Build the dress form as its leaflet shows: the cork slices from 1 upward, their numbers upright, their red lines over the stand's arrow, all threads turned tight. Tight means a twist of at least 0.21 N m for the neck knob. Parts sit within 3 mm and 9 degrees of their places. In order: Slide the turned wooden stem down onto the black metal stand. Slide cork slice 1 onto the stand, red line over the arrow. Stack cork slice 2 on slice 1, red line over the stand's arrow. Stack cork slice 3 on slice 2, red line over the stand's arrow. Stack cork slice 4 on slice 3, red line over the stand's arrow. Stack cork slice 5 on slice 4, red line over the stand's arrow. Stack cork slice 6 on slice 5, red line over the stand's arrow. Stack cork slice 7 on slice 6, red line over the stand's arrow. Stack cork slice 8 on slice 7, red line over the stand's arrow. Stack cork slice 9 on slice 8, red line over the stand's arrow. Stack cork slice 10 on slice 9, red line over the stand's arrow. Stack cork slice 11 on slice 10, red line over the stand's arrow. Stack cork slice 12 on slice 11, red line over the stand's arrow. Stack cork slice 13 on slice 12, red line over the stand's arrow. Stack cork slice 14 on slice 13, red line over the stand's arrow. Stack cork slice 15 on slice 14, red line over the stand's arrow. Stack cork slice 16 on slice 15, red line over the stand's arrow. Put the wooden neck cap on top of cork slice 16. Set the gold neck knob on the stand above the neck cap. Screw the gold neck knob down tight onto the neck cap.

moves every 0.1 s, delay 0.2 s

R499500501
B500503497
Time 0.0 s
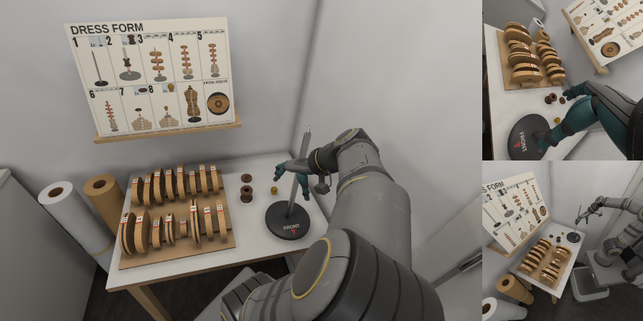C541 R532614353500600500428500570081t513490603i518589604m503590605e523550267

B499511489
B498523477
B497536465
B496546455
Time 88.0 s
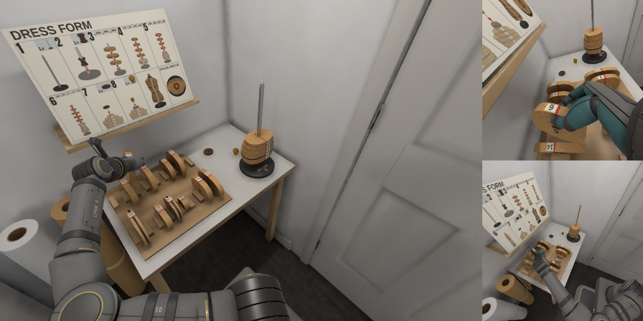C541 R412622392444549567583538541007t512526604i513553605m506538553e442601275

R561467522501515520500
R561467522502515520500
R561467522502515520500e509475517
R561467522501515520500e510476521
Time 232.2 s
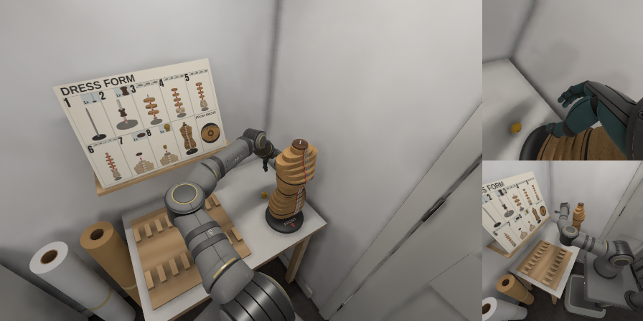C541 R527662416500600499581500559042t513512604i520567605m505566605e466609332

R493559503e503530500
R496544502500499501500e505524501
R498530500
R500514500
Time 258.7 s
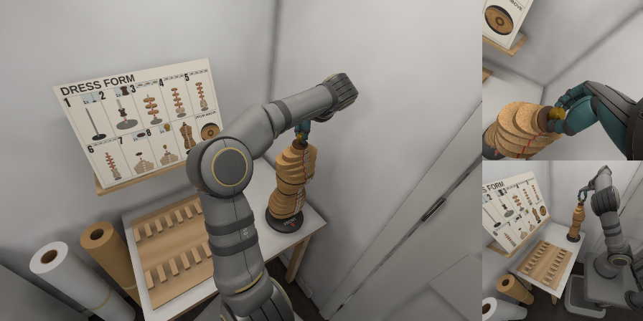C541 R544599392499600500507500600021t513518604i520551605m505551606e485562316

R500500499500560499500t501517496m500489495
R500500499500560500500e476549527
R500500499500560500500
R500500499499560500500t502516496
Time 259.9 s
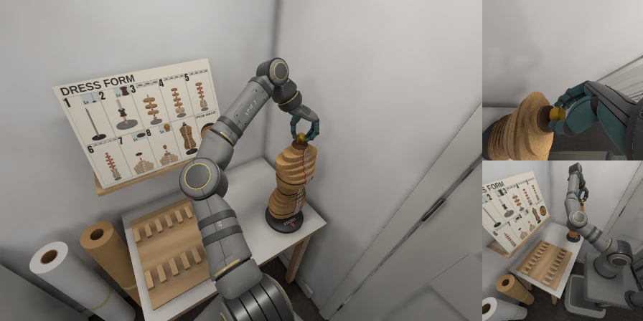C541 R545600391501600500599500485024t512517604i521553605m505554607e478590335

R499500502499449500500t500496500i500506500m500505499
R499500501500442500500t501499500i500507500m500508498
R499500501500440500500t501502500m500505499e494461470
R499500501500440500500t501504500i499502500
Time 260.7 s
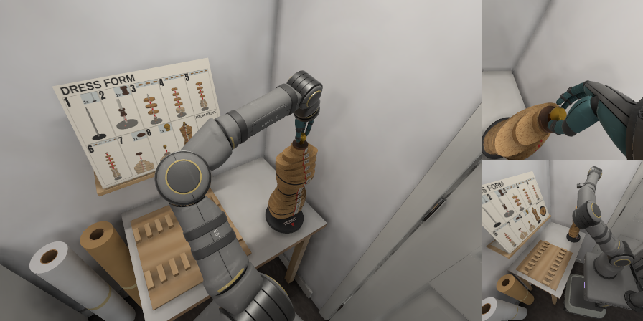C541 R544600391500600499539501592031t513517604i520560605m505561605e477567317

R499498500501441500500t499500500i500497500m500497500
R499498500501450500500i500495500m500495500e546495510
R500498500500461500500t499501500i500495500m500495500
R500500500500477500500i500495500m500495500
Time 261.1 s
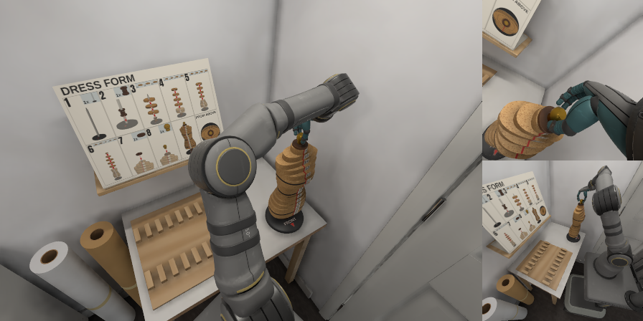C541 R543600392500600500468500595030t513516604i520558605m505558605e495559317

R500500500t500501500i500495500m500495500
Ri500495500m500495500
Ri500494500m500495500
Rt500504499i500498499m500499499
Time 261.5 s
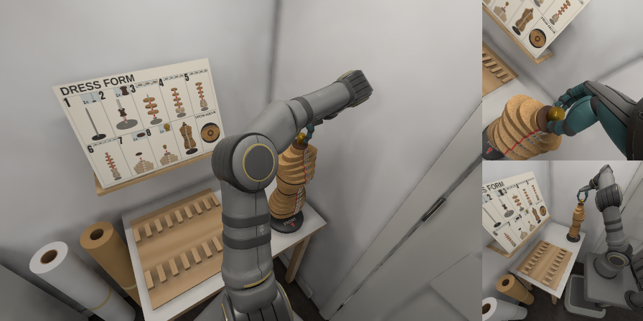C541 R543599391500600501450499587024t513515605i520553606m505552606e500560319

R500500500499502500500t501511498i499496498m500497498
R500500500499510500500t501517497i499494498m500494497
R500500500500522500500t501518496i498492497m500492497
R500500501500538500500t501518496i498491497m499491497e467496487
R500500501500550500500
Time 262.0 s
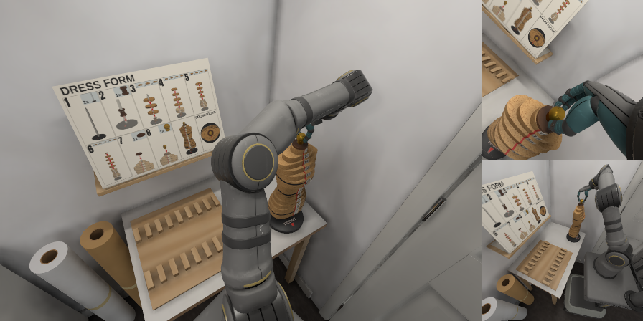C541 R543600391500600500456500590022t513518604i520552606m506552605e498559318

R501500500500557500500i499491497e447516497
R501500500500559499500t503518496
R501500500500560499500
R500500500500560499500e461547522
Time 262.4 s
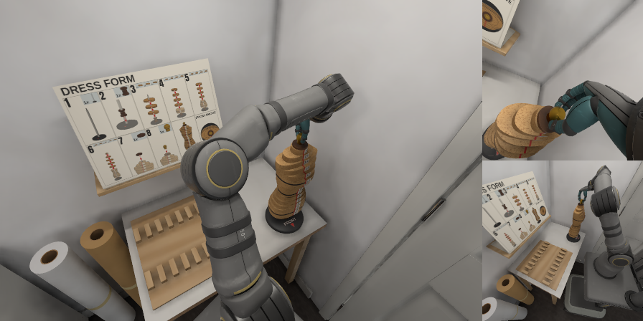C541 R544600392499600500516500599021t512518604i520551605m505552606e481564316

R500500500500560500500
R500500500500560500500
R500500499499560500500e504542531
R499501499499558500500
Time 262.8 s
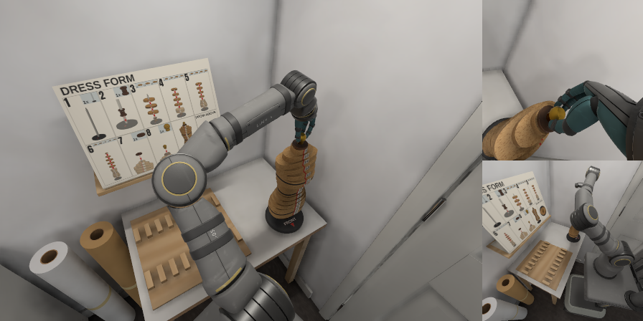C541 R544599391499600501585500553021t512518604i521551605m505552606e470580324

R499501500499550500500
R499501500499539500500t503512498i498493498m500492497
R499501500499524500500t501504499i499498499m500497499
Rt500499500i500501500m500501500
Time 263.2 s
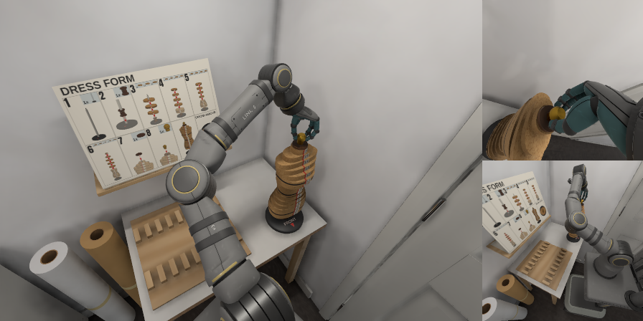C541 R544600391500600501600500497021t512519604i521551605m505552606e476589333

R499501501499495501500t500499500m500501500e498502499
R499501501499480501500t500498500i500501500m500501500
R499500501500462501500t500497500i500502500m500502500
R499500501500449500500t501496500i500507500m500506499e475481475
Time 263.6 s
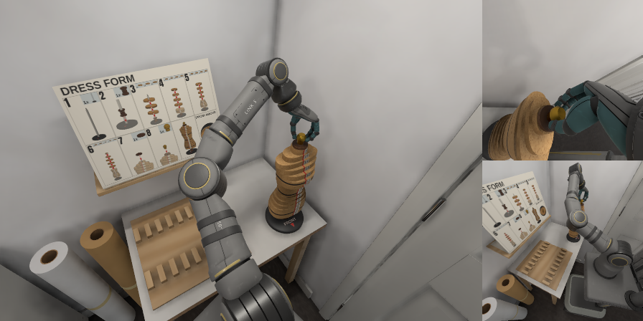C541 R544600391500600500599500488024t511517605i521553606m505554606e477589334

R499500501500442500500t501499500i500507500m500507499
R500500501500440499500t501502500m501505499
R499500501500440500500t501504500i499502500m501502500e509453470
R499500501500440500500m501500500
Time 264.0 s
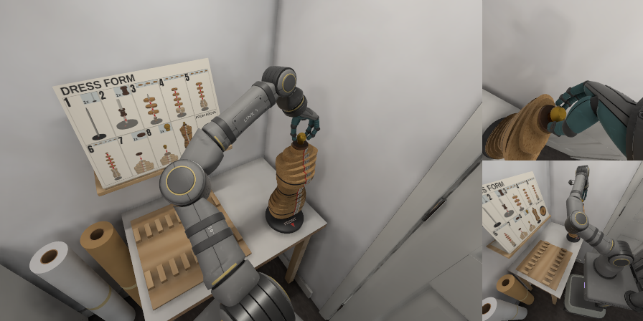C541 R544599391500600500587500548033t512514604i521560606m505561606e471579324

R499500501500440500500m500499500e537455478
R499500501501439500500
R499499500501439500500e553473493
R499498500501441500500i500496500m500497500
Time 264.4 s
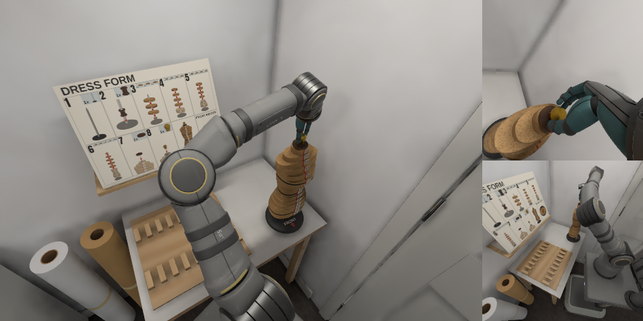C541 R544600392500600499531501595032t513517605i520561606m505561606e482562315

R499498500501450500500t499501500i500494500m500494500
R500498500500461500500i500494500
R499499500500477500500i500494500m500494500
Ri500494500m500494500
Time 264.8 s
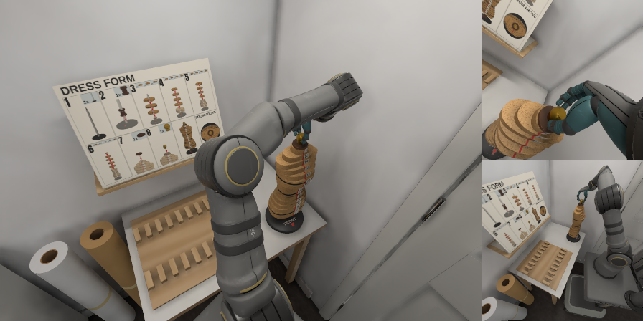C541 R543600391500600501458500591027t513516605i520556606m505556606e498559317

Ri500494500m500494500
R500500500t500503499i500498499m500499499
Rt501509498i500496498m500497498
R500500500500502501500t501516497i499494498m500495497
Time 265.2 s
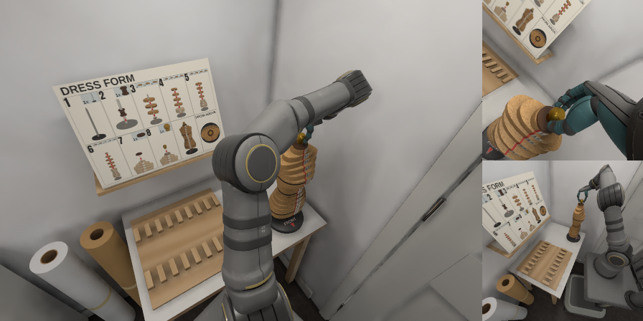C541 R543599391500600501450500587023t513516605i520551606m505552606e501559318

R500500500500510500500t501519496i498491497m499492497e491499498
R500500501500522500500
R500500501499538500500i498490497m499491497
R501500501499550500500e457502488
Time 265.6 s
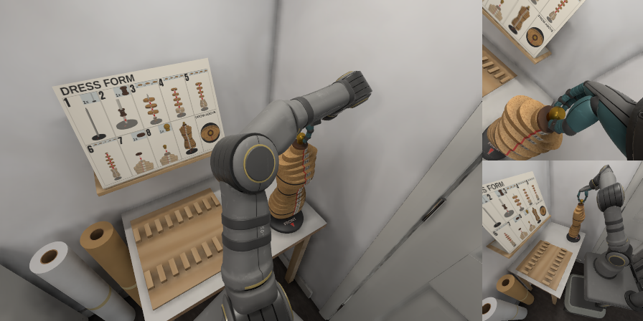C541 R543600391500600500460500592021t513518604i520551606m505552605e498559317

R501500501500557500500i499491497
R501500500500559499500e445528507
R501500500500560499500
R501500500500560499500
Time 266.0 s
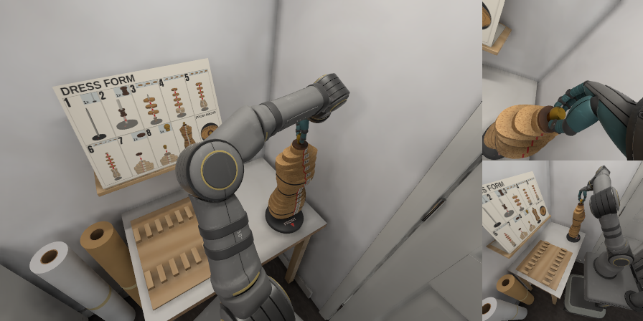C541 R544600392499600500526500597021t512518604i520551606m504552606e482562315

R500500500500560499500e473550528
R500500499500559500500
R500501499499560500500e503544533
R500501499499558500500t504517496i498491497m500490495
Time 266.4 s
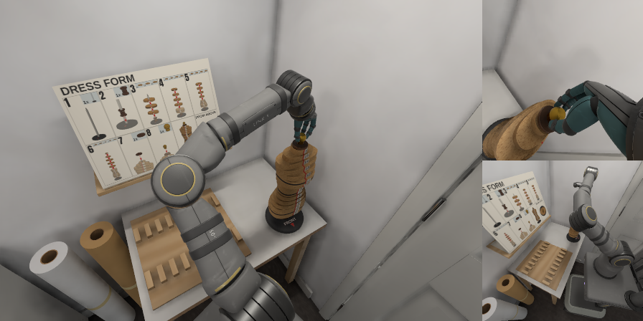C541 R544600391500600501585500553021t511518604i521551606m504552606e470579323

R499501499499550500500
R499501499499538500500t503513498i498493498m500492497
R499501500499524500500t501504499i499498499m500497499
Rt499499500i501500500m500501500
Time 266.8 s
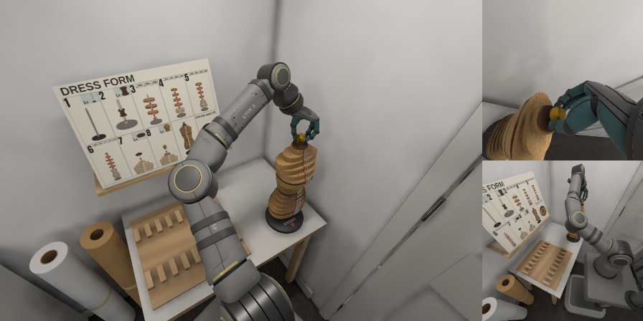C541 R544600391501600501600499492021t512519605i520551606m505552606e476588333

R499501500499495501500t500499500i500501500m500501500e499503501
R499500501500480501500t500498500i500501500m500501500
R499500501500462501500t500497500i500502500m500502500
R499500501500449501500t500495499i500506499m500506499
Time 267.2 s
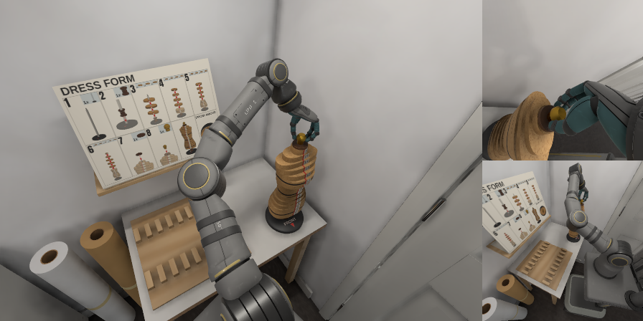C541 R544600391501600500600499492025t511517605i521554606m504555606e477589333

R499500501500442500500t501499500i500507499m500507499e483468470
R499500501500440500500t501502500i499506500m501505499
R500500501500440499500t501504500i499503500m501501500
R499500501500440499500e525451471
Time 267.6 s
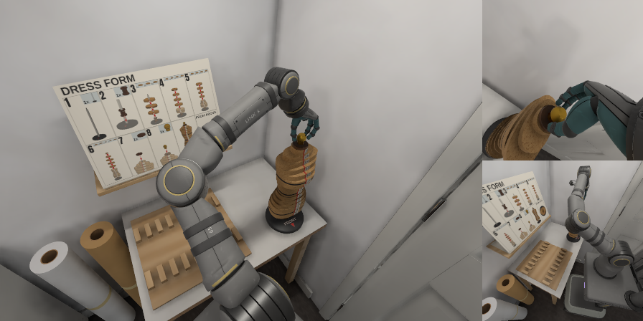C541 R544600391499600500583500556034t512515604i521560605m505561605e471578323

R499500501500440500500
R499500501500439500500e549462484
R499499500501439500500t500502500
R499499500501441500500t500501500i500498500m500497500e553486504
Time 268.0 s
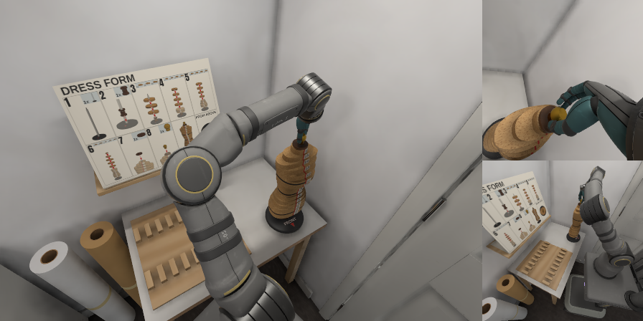C541 R544600392500600499521501598032t513516604i520561605m505561605e483561315

R499498500501450500500t500501500i500496500m500495500
R500499500500461500500i500496500m500494500
R500499500500477501500t499501500i500495500m500494500
Rt499501500i500495500m500494500
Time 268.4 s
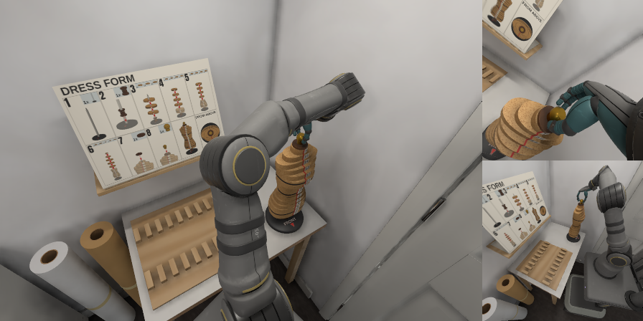C541 R543600392500600500458500591029t513516605i520558605m505556606e499558317

Ri500495500m500494500
Ri500495500m500496500
Ri500495500m500500499
R500500500500502500500t500505499i500499499m500496498
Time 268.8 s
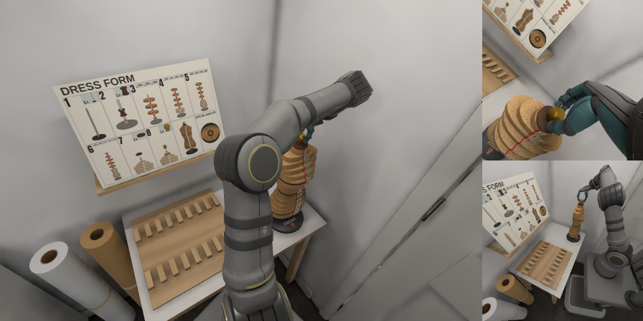C541 R543600392499600500450499587024t513515605i520552606m506551606e501559318

R500500500500510500500t500512498i499497498m499493497
R500500500500522500500t501514497i499495498m499492497e481496491
R500500500499538499500
R500500501499550499500e456502488
R501500500500557499500t501513497m500492497
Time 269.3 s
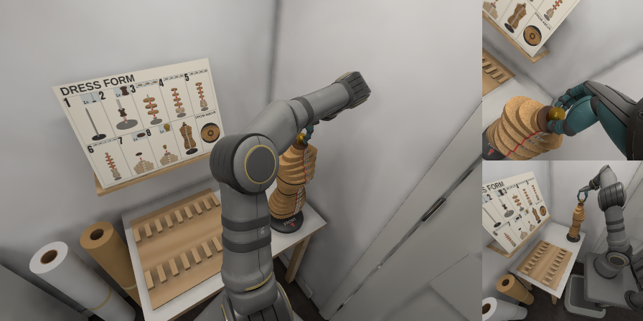C541 R543600392499600500466499594022t513517604i520552605m505551606e496558315

R501500500500559500500t501515497i499494498e445526506
R500500500500560500500t502516497i499493498m500491497
R500500500500560499500t502517497m500490496
R500500500500560499500t502517496e471551529
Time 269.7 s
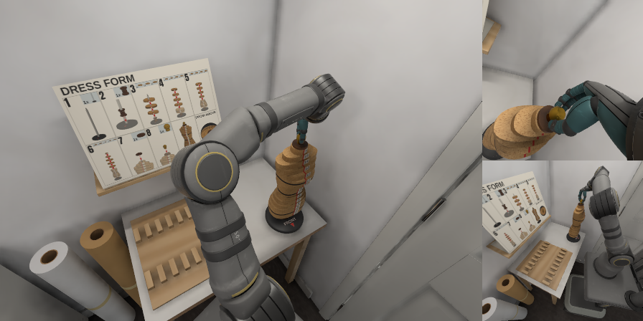C541 R544600391499600500534500594021t512518604i520552605m505551606e478565316

R499500500500560499500
R499501500499560500500
R499501500499559500500e516535532
R499501500499550500500t504516496i498492497m499488495
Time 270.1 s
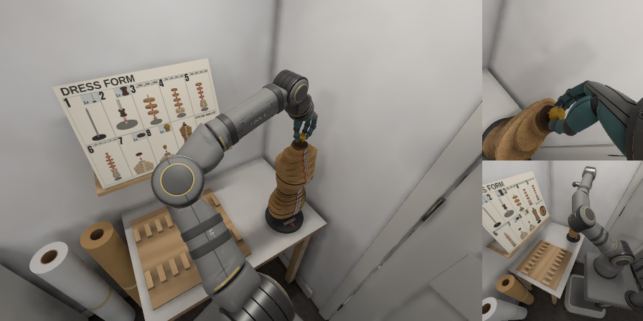C541 R544600391500600501589500545021t511518604i520552605m506552606e470582326

R499501500499539499500t503512497i499494498m499491496
R499501500500524500500t501504499i500498499m499497499
Rt500499500i500501500m500501500
R498501501499495501500t500499500i500501500m500501500
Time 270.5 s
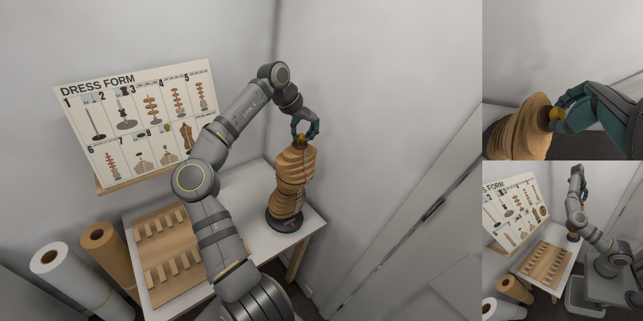C541 R545600391501600500599499488021t511518604i520552605m506552606e477588334

R498500502499480501500t500498500i500502500m500502500e488497492
R499500502499462501500t500498500i500502500m500502500
R499500502500449500500t501496500i500506500m500505499
R499500501500442500500t501499500i500506500m500507498e482468468
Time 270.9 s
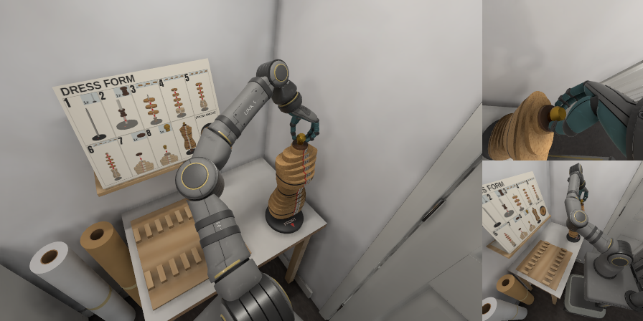C541 R544600391500600500600500505027t511516604i521554605m506556607e474587331

R499500500501440499500t502502500m500505499
R500500501500440500500t501503500i499502500m500502500e511454469
R500500501500440500500t501503500m500499500
R499500501500440500500e541454476
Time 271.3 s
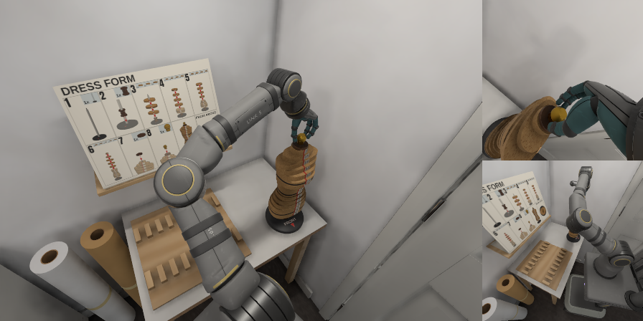C541 R544600391500600500577500564033t512515604i521560605m506562605e472573320

R499500501501439500500
R499499500501439500500t500502500e555474493
R499498500501441500500t500501500i500497500m499497500
R499498500501450500500t500501500i500495500m499495500
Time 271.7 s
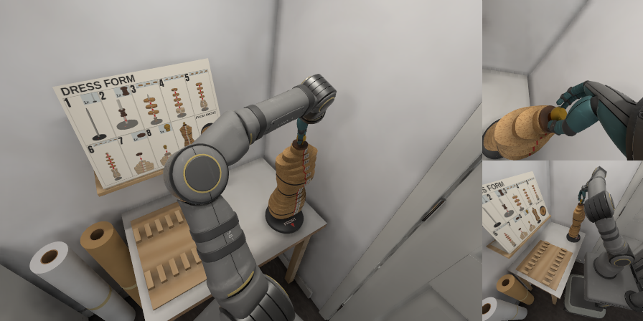C541 R543601392500600499512501599032t513516604i520560605m506561605e488558313

R499498500500461500500i500495500m500495500
R500499500500477500500t499501500i500495500m500495500
Rt499501500i500495500m500495500
Ri500495500m500495500
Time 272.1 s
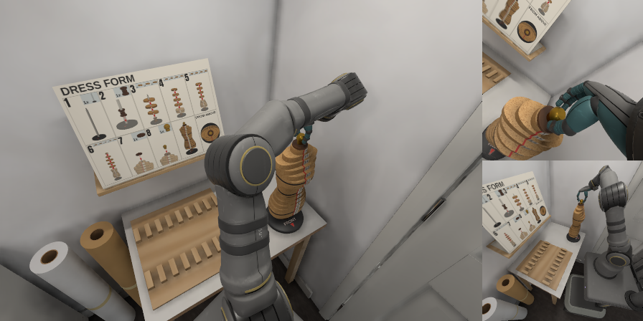C541 R543600392500600500454500589028t514516605i520556605m505556605e501558317

Ri500495500m500495500
Rt500503500i500499500m500499500
R500500500500502501500t500510498i500497498m500497498
R500500500500510500500t501516497i499494498m500495497
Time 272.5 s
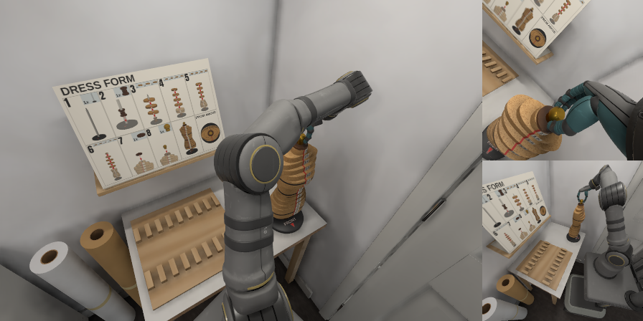C541 R543600392500600501450500587024t513515605i520552606m505552606e502559317

R500500500500522500500t501519495i499492497m500492496e482496491
R500500501499538500500
R500501501499550500500t502518496i498491497m499491497e457502488
R500500501500557500500
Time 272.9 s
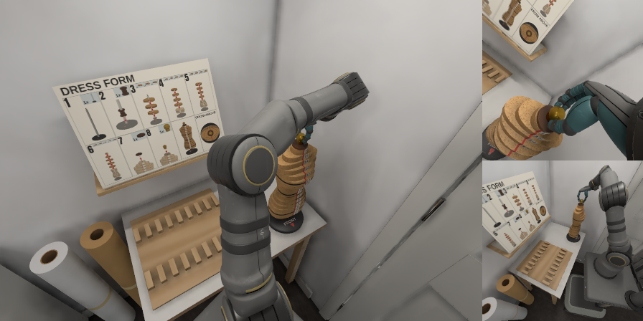C541 R543600392500600500472500596021t512518604i521551605m506552605e496557314

R500500500500559499500t503518496e444525506
R500500500500560499500
R500500500500560499500
R500500500500560499500e470551530
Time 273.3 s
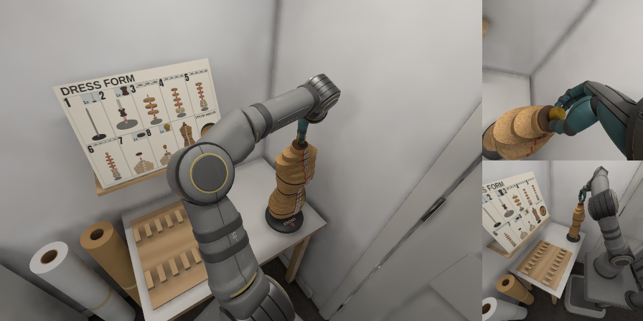C541 R544600391499600500543500590021t512518604i520551605m505552606e478564315

R500500500500560500500
R499501500500560500500
R499501500499559500500t505517496i498490497m500490496e515537533
R499501500499550499500
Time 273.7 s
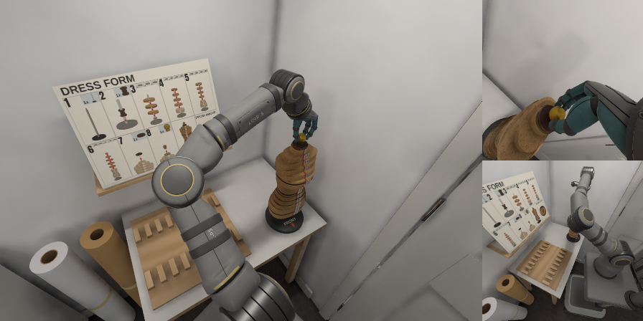C541 R544600391500600501593500537021t511518604i520552605m505552606e470581325

R499501500499539500500t504513498i499492498m500492497
R499501500499524500500t501505499i500498499m500497499
R499501501t499500500i500501500m499500500
R498501502500495500500t500499500m499501500
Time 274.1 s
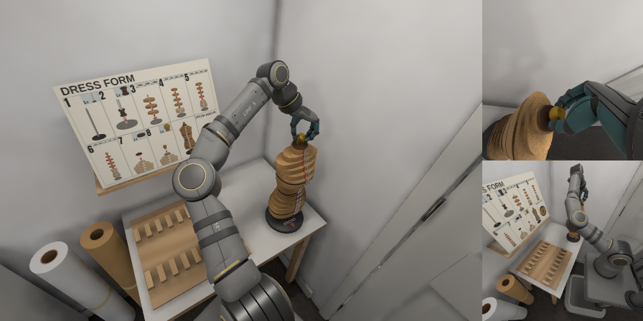C541 R545600391501600501599499485022t511518605i520552606m506552606e477588334

R499501502500480501500t500498500i500502500m500502500
R499500502500462501500t500498500i500502500m500502500e478489482
R499500502499449501500t500496499i500506499m500505499
R499500501500442500500t501499500i500506500m500507499
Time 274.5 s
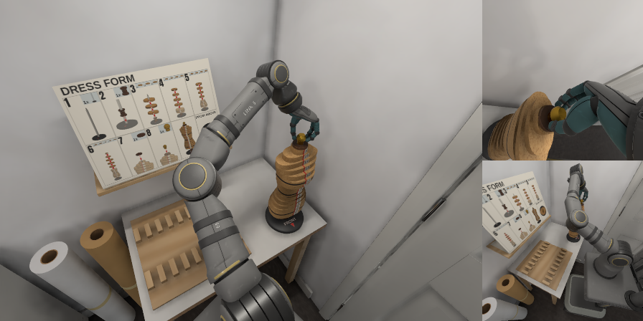C541 R544600391500600500600500505026t511516605i520555606m505556607e474586331

R499500500500440499500t502502500i500505500m500505499e497458466
R499500500501440499500m500502499
R499500501500440499500t501503500e528452470
R499500501500440500500
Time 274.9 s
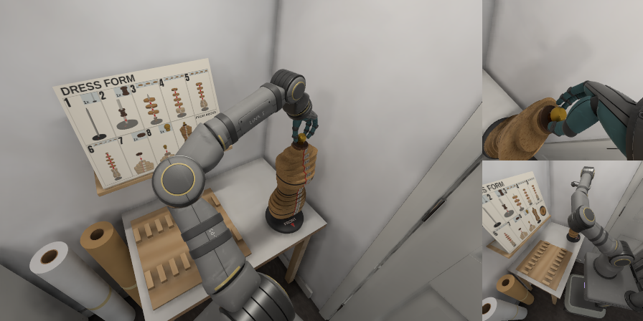C541 R544600391500600500570500571032t512516604i520561606m505561605e472572319

R499500501500439500500e552462484
R499499501500439500500
R499498501501441500500t500501500i500496500m500498501
R499498500501450500500t500501500i500494500m500496501e543500513
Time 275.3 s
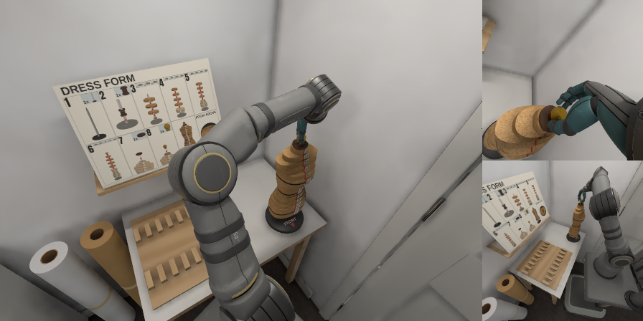C541 R543601392500600499502501600032t513516605i520561606m505561605e489558312

R500499500501461501500t499501500i500494500m500495500
R499500500500477501500i500494500m500494500
Ri500494500m500494500
Ri500494500m500495500
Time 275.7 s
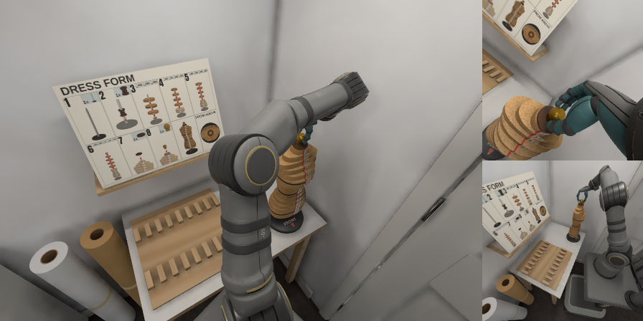C541 R543600392500600501452499588027t513515605i520554606m505556605e501558317

R500500500499500500500i500493500m501494500
R500500500i500499499m501494499
R500501500499502500500t500507499i499496498m500498499
R500501500500510500500t501514497i498493497m499496497
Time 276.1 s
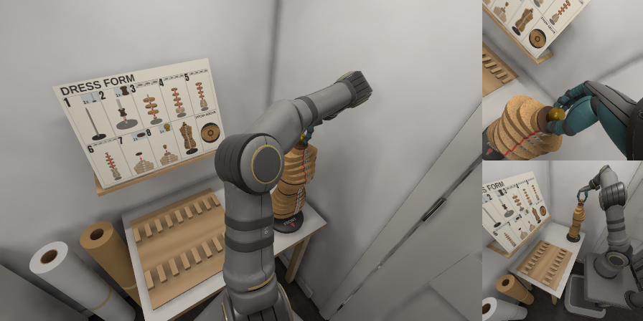C541 R543600392500600500450499587023t513515605i521550606m506551606e502558317

R500500500500522500500t501519496i498490497m499493496
R501500500500538500500t502519496e470493483
R501500500499550500500t502516497i498491497m500494497
R501500500499557499500t503514497i498492497e448510494
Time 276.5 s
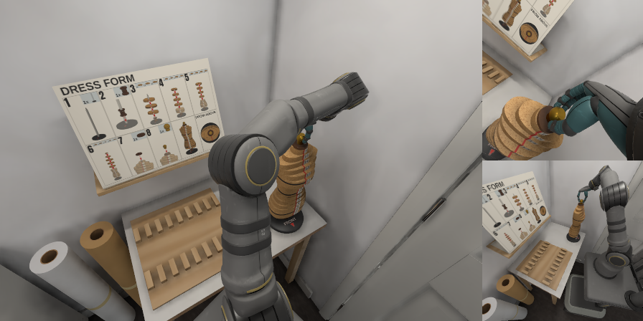C541 R543600392499600500472500596021t512517604i521550606m505551605e497557314

R501500500500559499500t503515497i498491497
R500500500500560499500t503517496i498490496m499492497e446538518
R500500500500560499500
R500500500500560499500t504517496
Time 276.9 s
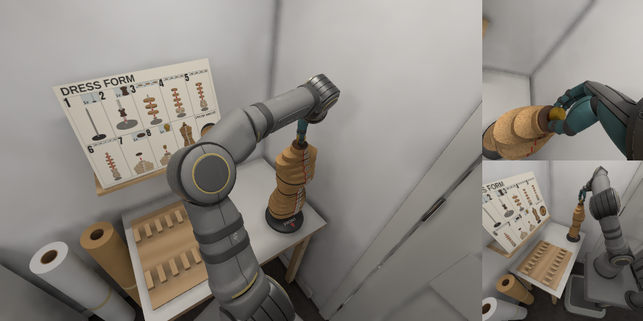C541 R544600391499600500543500590021t512517604i521550606m505552605e479563314

R500500499500560499500e484551535
R500500499500560500500
R499500499499558500500
R499500499499550500500
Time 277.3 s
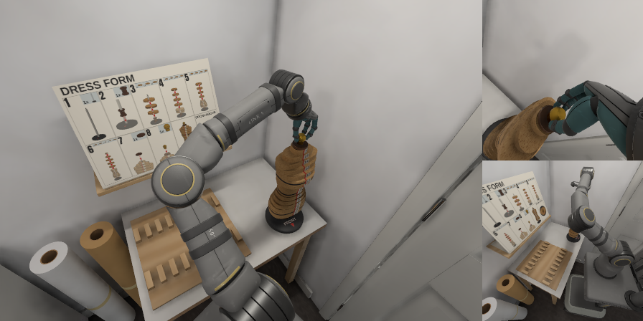C541 R544600391500600501593500537021t511518604i521550606m505552606e470581325

R499501499499539500500t504513498i498492498m500493497e523517522
R498501500499525500500t501504499i499497499m500497499
Rt500499500i500500499m500501500
R498501501499495501500t500498500i500501500m500501500
